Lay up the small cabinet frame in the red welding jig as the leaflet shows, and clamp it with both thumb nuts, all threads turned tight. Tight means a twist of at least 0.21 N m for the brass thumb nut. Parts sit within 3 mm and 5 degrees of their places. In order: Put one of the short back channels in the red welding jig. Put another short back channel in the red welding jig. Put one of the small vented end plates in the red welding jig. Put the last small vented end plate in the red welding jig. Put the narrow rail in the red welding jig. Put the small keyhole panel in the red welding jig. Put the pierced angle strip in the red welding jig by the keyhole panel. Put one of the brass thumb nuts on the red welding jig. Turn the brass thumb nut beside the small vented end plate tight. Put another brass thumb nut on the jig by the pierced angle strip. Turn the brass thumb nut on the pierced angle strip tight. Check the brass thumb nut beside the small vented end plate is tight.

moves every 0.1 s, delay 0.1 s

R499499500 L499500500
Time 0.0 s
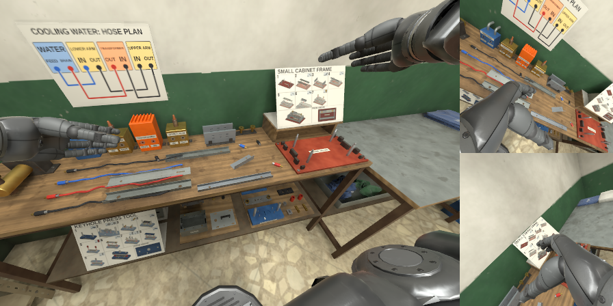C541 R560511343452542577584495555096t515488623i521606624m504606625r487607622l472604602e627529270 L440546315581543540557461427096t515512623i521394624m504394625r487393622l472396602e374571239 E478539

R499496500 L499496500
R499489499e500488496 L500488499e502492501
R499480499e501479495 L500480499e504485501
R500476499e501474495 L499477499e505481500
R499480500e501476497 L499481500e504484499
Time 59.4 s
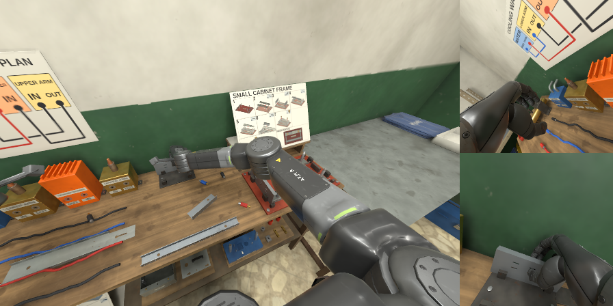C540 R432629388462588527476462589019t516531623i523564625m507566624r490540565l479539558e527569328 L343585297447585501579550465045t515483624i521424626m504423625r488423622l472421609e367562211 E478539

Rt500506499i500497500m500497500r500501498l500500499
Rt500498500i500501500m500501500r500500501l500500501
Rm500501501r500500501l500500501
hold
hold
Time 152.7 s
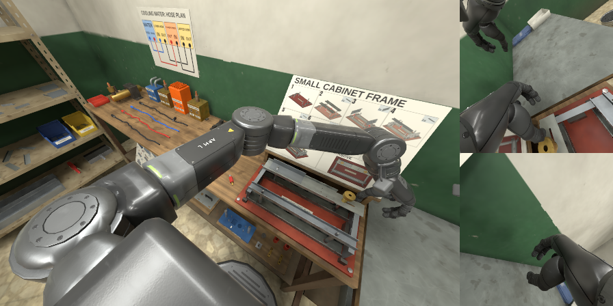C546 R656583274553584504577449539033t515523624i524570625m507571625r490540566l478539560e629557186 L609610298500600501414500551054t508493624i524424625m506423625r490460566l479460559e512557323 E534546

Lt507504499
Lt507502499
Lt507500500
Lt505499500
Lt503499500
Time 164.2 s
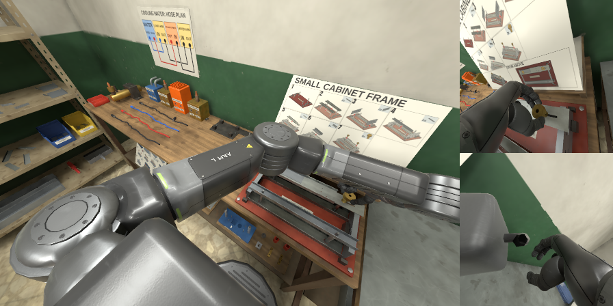C546 R656583274553584504577449539033t515523624i524570625m507571625r490540566l478539560e629557186 L597612308500600500503500400023t515472624i523434624m505434624r490460563l479460557e523559310 E534546

L498498502500529500500r500500497l501499498e484493522
L499498502500538500500t503462482m500519492r500500497l500499498
L499498501500542500500t503462482i498519493m499518492r500500497l500500498e473502528
L499498501500543500500t503464484i498517494m499517493l500500498
L499499501500543500500t502467486i498516495m499515494r500499498l500499498
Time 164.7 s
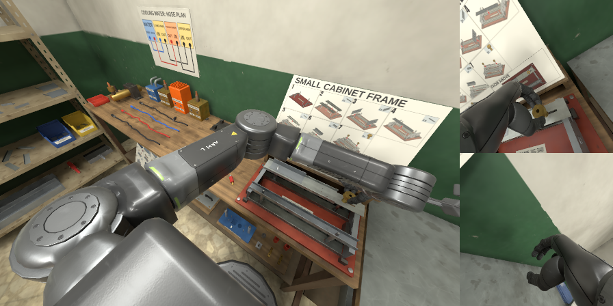C546 R656583274554584504577449539033t515523624i524570625m507571625r490540566l478539560e629557186 L597612308500600500449500414023t516472624i524435625m506435625r490460559l479459554e514558321 E534546

L499499501500544500500t502469487i497515495r500499498l500499498
L499498501500543500500t501470488i497514495m500513494
L499498501500544499500t501472489i497513496m500512495r500499499
L499498501500543499500t500472490
L499498501500543499500r499498499
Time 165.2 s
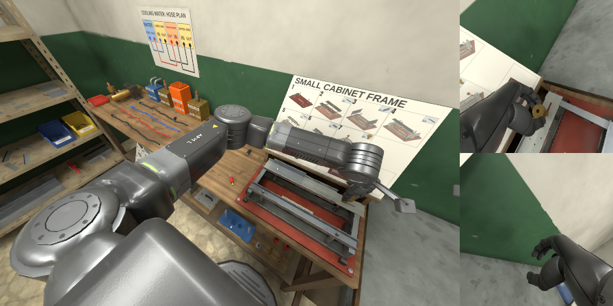C546 R656584274553584504577449539033t515523624i524570625m507571625r490540566l478539560e629557185 L597612308499600501404500472023t516473624i524435625m506435625r490459557l478458551e501560332 E534546

L499498501500543500500
L499498501500543500500
L499498501499544500500
L499498501499543499500
L499498501499536499500
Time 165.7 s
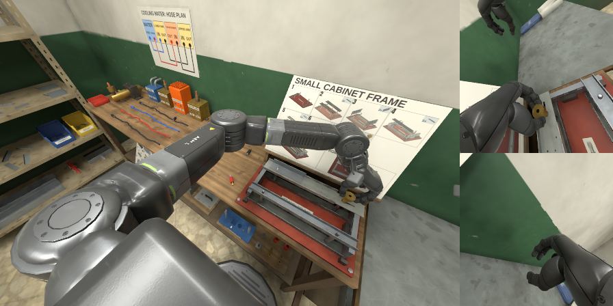C546 R656584274553584504577449539033t515523624i524570625m507571625r490540566l478539560e629557185 L597612308499600501410499544023t516473624i524434625m505435625r490457556l478458551e499563332 E534546

L499498500500526499500
L499498500500515499500
hold
Lt498472489i498514495
hold
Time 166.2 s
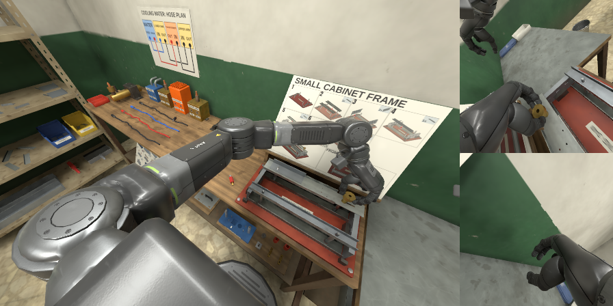C546 R656584274553584504577449539033t515523624i524570625m507571625r490540566l478539560e629557185 L597612308500600500429500570023t516472624i524434625m505435625r490457556l478458551e504567328 E534546

hold
Lt499486496i499507498m500506498
Lt501500500i500500501m500501500
Lt500501500i500499500m500499500
Lt500501500i500499500m500499500
Lt499501500i500498500m500498500
Lt499502500i500498500m500497500
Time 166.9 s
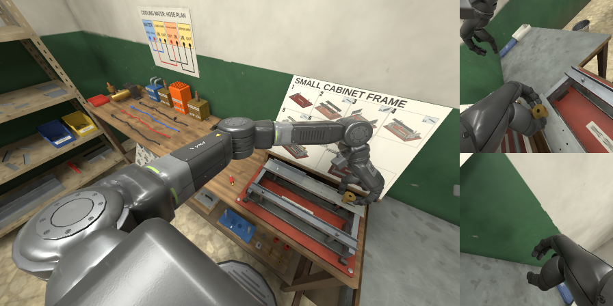C546 R656584274553584504577449539033t515523624i524570625m507571625r490540566l478539560e629557185 L597612308500600500429500570028t517475624i524432625m505433625r490457556l478458551e504566328 E534546

Lt499507500i500493500m500493500r500500503l500501502
Lt499505500i500494500m501495500r500501504l500502505
Li500497500r500502507l500501504
hold
L499499500500495500500r500499503l501500502
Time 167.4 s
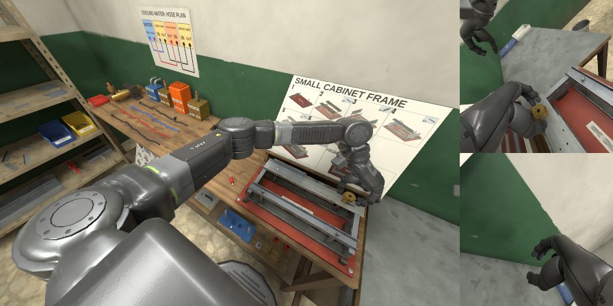C546 R656584274553584504577449539033t515523624i524570625m507571625r490540566l478539560e629557185 L597612308500600500429500570040t516480624i524426626m506427625r490459562l478460556e504566328 E534546

L499499500500486500500r500500502e492495507
L498499500501475500500r500500502l500500502
L498499500500466500500l500500502
L498498499500461500500r500501501
L498499499500459500500e492502504
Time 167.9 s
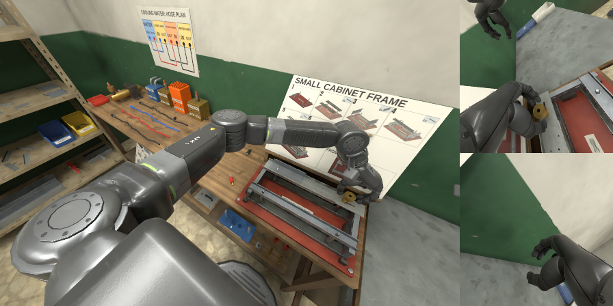C546 R656583274553584504577449539033t515523624i524570625m507571625r490540566l478539560e629557185 L597612309500600501408500539040t516481624i524426626m506427625r490459565l478460558e500563332 E534546

L499498499500458499500l501501501e498513499
L499499499499463499500
L500498500500472499500
L499499500500484500500
hold
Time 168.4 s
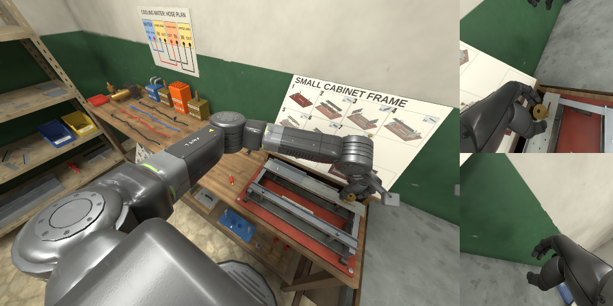C546 R656583274553584504577449539033t515523624i524570625m507571625r490540566l478539560e629556185 L597612308500600500402500480040t516481624i524426626m506427625r490460566l479461560e498565332 E534546

L498499500500499500500
hold
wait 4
L498499499
hold
hold
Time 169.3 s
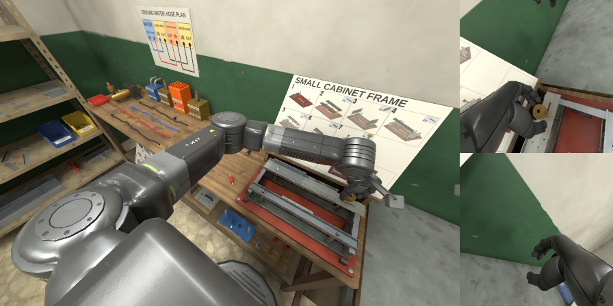C546 R656583274553584504577449539033t515523624i524570625m507571625r490540566l478539560e629556185 L597612308500600500403500478040t516481624i524426626m506427625r490460566l479461560e499565332 E534546

hold
Lt499494500i500506500m500506500
L499499499t499489500i500512500m500511500
Lt500494499i499503499m500502499
Lt502481495i499509497m500508497r500499498l500500498
Lt504467487i498515495m499515493r500500497
Lt505460481i497520493m499520491r500500497l501500497
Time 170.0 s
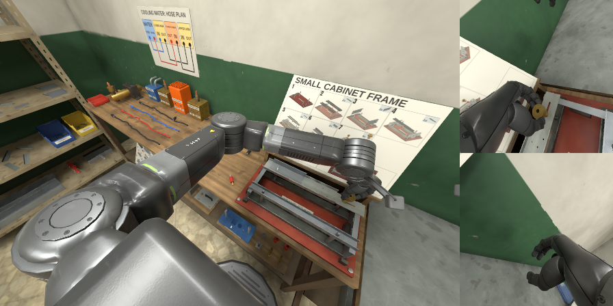C546 R656583274553584504577449539033t515523624i524570625m507571625r490540566l478539560e629556185 L597612308500600500403500478024t515473624i524434625m506434624r490460565l479461558e499565332 E534546

Lt505461482r500500497
Lt505461482i497520493r500500497l501499497
Lr500500497
Lt505462482i498519493m499519492r500500497l500500498
Lt504463483i498518494m499518493r500499497l500500498
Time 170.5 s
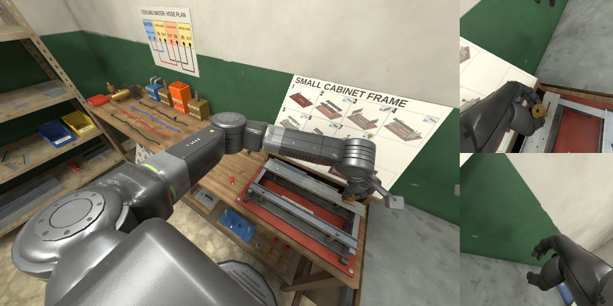C546 R656583274553584504577449539033t515523624i524570625m507571625r490540566l478539560e629556185 L597612308500600500403500478023t515472624i524434625m506434624r490460560l479460554e499565332 E534546

Lt504464484m500517493l500500498
L499498500500504500500t504466485i497517494m500516493r500499498l500499498
L499498500500512500500t504467486i497516495m500515493
L499498499500523500500t503468487i497515495m500515494r500499499l500499499
L499498499500533500500t502469487m500514494l500499499
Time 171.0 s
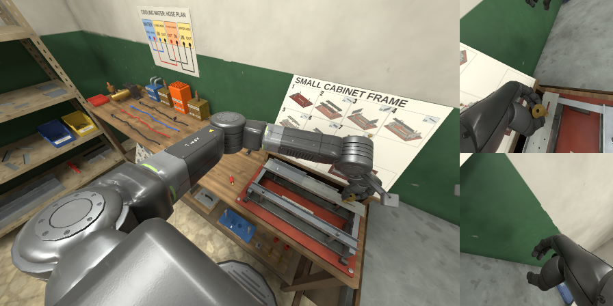C546 R656583274553584504577449539033t515523624i524570625m507571625r490540566l478539560e629556185 L597612308500600501401500488023t516472624i524434625m506435625r490459557l478459552e498565332 E534546

L499498499500539500500t501473490i498513496m500512495r499499499
L499498499500541500500r499499499
L499498499500537499500t500470488i498515495m500513494
L499498498500530499500
L498498497500521500500t497470488r500499500
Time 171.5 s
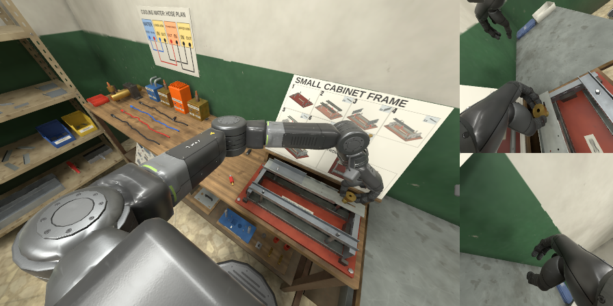C546 R656583274553584504577449539033t515523624i524570625m507571625r490540566l478539560e629556184 L597612308500600501413500549023t520472624i523433625m505435624r490458556l478458551e499567331 E534546

L498498497t495469488i498516495
L498498497500504500500
hold
Lt493468487i499516495
Lt496476492i499512497m500509497
Lt498492498i500504499m500503499
Lt500501500i500499500m500499500
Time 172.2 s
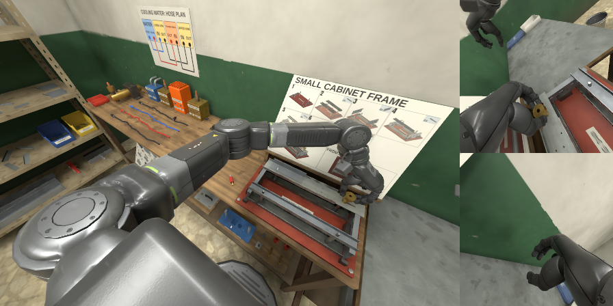C546 R656583274553584504577449539033t515523624i524570625m507571625r490540566l478539560e629556184 L597612308500600501420500559023t520473624i523433625m505436624r490457556l478458551e502568329 E534546

Lt500501500i500499500
Lt500501500i500498500m500498500
Lt500501500i500497500m500498500
Lt499505499i500494500m500494500r500501501l500501501
Lt497506499m501494500r500500503
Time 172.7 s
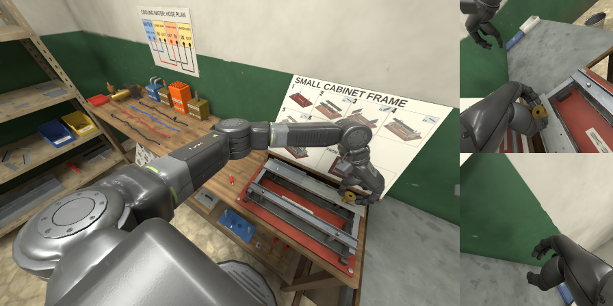C546 R656583274553584504577449539033t515523624i524570625m507571625r490540566l478539560e629556185 L597612308500600501420500560030t520476624i523430625m505433625r490457556l478458551e502568329 E534546

Lt496504500r500502506l501502505
Lt497501500r500501503l501501504
L498499500500498500500i501500500m501499500r500503504
L498499500500490500500t499499500r500502504l500500502
L498499500500479500500e490494508
